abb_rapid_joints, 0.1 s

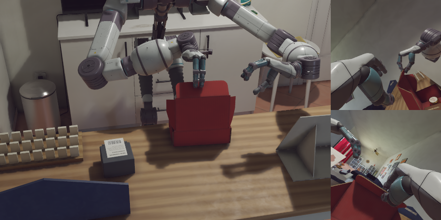R joints 89 27 -67 122 -17 -94 68, 773 13 1044, 73 -11 -67, 67 -5 74, 1, tips 22 43 153, 30 65 154, 5 65 154. L joints 83 46 -39 75 146 -67 -79, 824 214 1053, 15 -81 -57, -6 57 -82, 74, tips 21 -10 153, 30 -105 155, 5 -105 155. Torso joints 391. Base. Camera 2258 -397 1902, -83 15 -54, 18 98 0
T_ROB_R: MoveAbsJ [89.1,26.5,-67.5,121.6,-16.8,-93.9,68.2], vmax, fine, tool0;
T_ROB_R: g_MoveTo 1.1;
T_ROB_R: Set_thumb [21.7,43.1,153.2];
T_ROB_R: Set_index [29.5,64.6,154.2];
T_ROB_R: Set_middle [5.0,64.7,154.1];
T_ROB_L: MoveAbsJ [83.3,45.7,-38.6,75.3,145.7,-66.9,-78.6], vmax, fine, tool0;
T_ROB_L: g_MoveTo 74.4;
T_ROB_L: Set_thumb [21.3,-10.5,152.9];
T_ROB_L: Set_index [29.7,-105.3,154.6];
T_ROB_L: Set_middle [5.3,-105.2,154.6];
Set_torso [390.9];
Set_base [0.0,0.0,0.0];

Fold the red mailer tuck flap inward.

T_ROB_R: MoveAbsJ [90.6,28.1,-63.8,124.6,-6.1,-94.5,64.5], vmax, fine, tool0;
T_ROB_R: g_MoveTo 3.7;
T_ROB_R: Set_thumb [21.7,42.1,153.2];
T_ROB_R: Set_index [30.5,66.6,154.2];
T_ROB_R: Set_middle [5.0,67.7,154.1];
T_ROB_L: MoveAbsJ [83.3,45.7,-38.6,75.4,145.6,-66.8,-78.6], vmax, fine, tool0;
T_ROB_L: Set_thumb [21.3,-10.2,152.9];
T_ROB_L: Set_index [29.7,-104.8,154.6];
T_ROB_L: Set_middle [5.4,-104.7,154.7];
Set_base [0.1,0.0,0.0];
